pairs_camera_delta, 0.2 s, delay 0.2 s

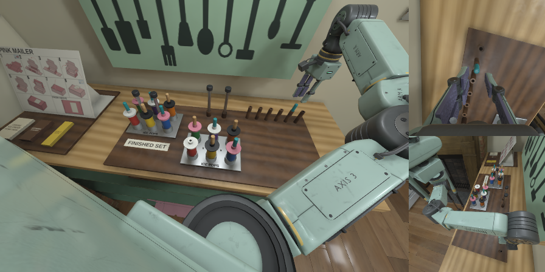R 412 -170 573, 0 62 79, 9 78 -62, 30. Base. Head 26 52. Camera 514, 0 -62 -79

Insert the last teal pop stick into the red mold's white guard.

position x=+0 y=+20 z=+27 rotation rx=+0.1 ry=+0.1 rz=+0.0
